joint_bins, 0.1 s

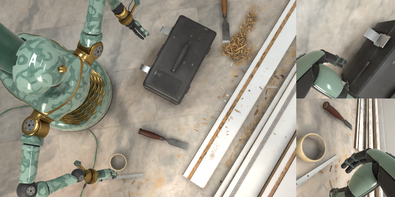R joints 109 64 30 117 19 25 -138, 389 -250 147, 27 -32 -91, 63 77 -8, 44, tips 13 11 104, 20 68 106, 5 67 105. L joints 19 134 75 128 66 -30 9, 183 404 231, 95 -10 -28, 28 -3 96, 81, tips 13 11 103, 20 -88 105, 5 -89 105. Torso joints 11. Camera 458 14 1644, -7 10 -99, 84 54 -1

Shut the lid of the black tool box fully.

128 128 128 128 128 128 128 142 128 128 128 128 128 128 128 128 128 127 129 129 128 127 128 129 255 128 128 128 128 128 128 128 128 128 128
